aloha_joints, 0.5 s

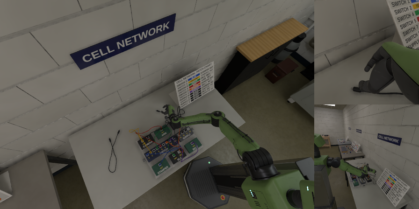R joints -8 58 80 -73 148, 383 -701 948, 50 -45 -74, -59 -80 9, 14, tips 15 26 124, 16 68 125, 6 44 75, -10 40 66. Torso joints 794. Base. Camera 586 -241 2116, -13 -40 -91, -97 26 2
[-0.146, 1.011, 1.399, -1.278, 2.581, 0.15, 0.015, 0.026, 0.124, 0.016, 0.068, 0.125, 0.006, 0.044, 0.075, -0.010, 0.040, 0.066, 0.794, 0.000, 0.000, 0.000]

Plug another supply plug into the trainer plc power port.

[-0.150, 1.025, 1.417, -1.298, 2.586, 0.15, 0.016, 0.026, 0.124, 0.015, 0.068, 0.125, 0.006, 0.044, 0.075, -0.010, 0.040, 0.065, 0.747, 0.000, 0.000, 0.000]
